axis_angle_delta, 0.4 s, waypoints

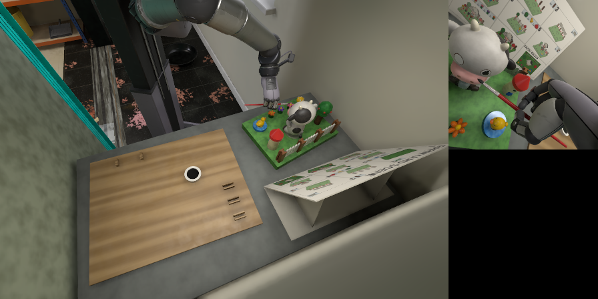R 479 -230 149, 1 12 -99, 30 -95 -11, 0, tips 14 30 90, 16 44 92, 5 38 54, -8 36 48. Base. Camera 411 -794 702, -9 53 -84, 98 19 1

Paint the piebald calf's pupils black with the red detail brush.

position: 0.8 -1.9 0.0; thumb: 0.0 0.4 -0.2; index: 0.0 -0.4 -0.3; middle: 0.0 -0.1 0.1; ring: 0.0 -0.1 0.1
base: 0.0 0.0 0.0
